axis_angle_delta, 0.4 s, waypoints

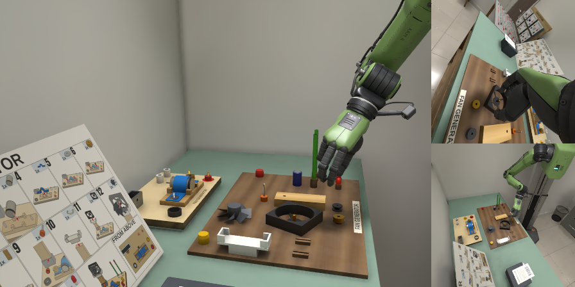R 314 -307 122, -2 -29 -96, 100 -3 -1, 41, tips 15 19 124, 24 75 126, 6 75 125, -10 40 66. Base. Camera 1095 57 428, -71 -65 -27, -67 75 -3

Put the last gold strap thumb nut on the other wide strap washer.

position: -0.4 2.0 0.1; rotation: 0.49 -0.37 0.79 3.5; gripper: 4.1; thumb: 0.0 0.0 0.0; index: 0.0 0.0 0.0; middle: 0.0 0.0 0.0; ring: 0.0 0.0 0.0
base: 0.0 0.0 0.0
